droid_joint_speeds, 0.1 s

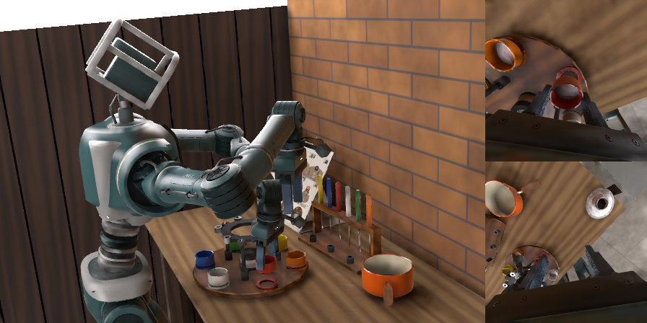R joints 123 78 -100 121 -72 106 -94, 338 -336 330, -1 0 -100, -64 -77 1, 71. L joints 85 -11 -106 80 -86 80 -139, 342 -114 91, -9 11 -99, -75 -66 0, 56. Torso joints 435. Base. Camera -188 -1543 803, 31 91 -27, 94 -34 -8

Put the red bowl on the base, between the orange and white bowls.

[0.00, 0.00, 0.00, -0.01, 0.00, 0.00, -0.01, 0.35, -0.06, -0.01, -0.05, -0.03, -0.04, -0.05, 0.00, 0.58, 0.000, 0.000, 0.000, 0.00]
